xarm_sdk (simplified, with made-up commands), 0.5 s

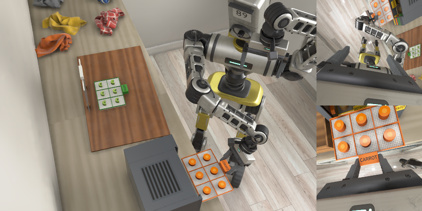R 463 81 120, 35 -39 -85, -74 -68 0, 51. L 330 88 565, 0 0 -100, 0 -100 0, 110. Base. Camera 1175 70 1330, -58 -24 -78, -38 93 0
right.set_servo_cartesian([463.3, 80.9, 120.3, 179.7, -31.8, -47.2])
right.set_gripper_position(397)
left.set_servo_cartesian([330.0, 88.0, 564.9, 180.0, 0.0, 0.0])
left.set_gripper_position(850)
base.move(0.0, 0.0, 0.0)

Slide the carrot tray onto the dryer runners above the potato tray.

right.set_servo_cartesian([478.4, 63.9, 118.7, 179.7, -32.1, -47.2])
right.set_gripper_position(301)
left.set_servo_cartesian([329.9, 87.9, 564.9, 180.0, 0.0, 0.0])
base.move(0.0, -0.1, 0.0)
